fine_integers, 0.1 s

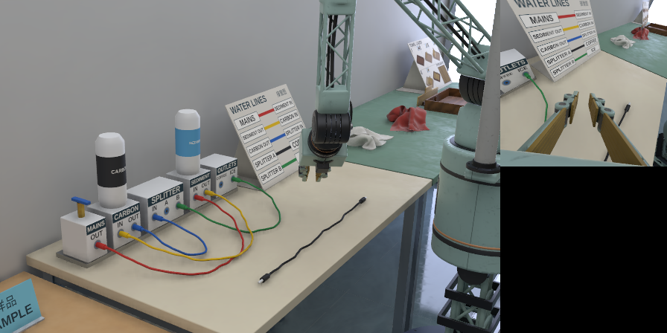R 449 270 112, 45 -62 -64, -82 -57 -2, 29. Camera -370 1886 748, 51 -80 -32, -84 -55 2
44855,27012,11236,22545,-11898,10657,2863

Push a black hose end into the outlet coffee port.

41351,23781,11036,20954,-13524,9805,2860
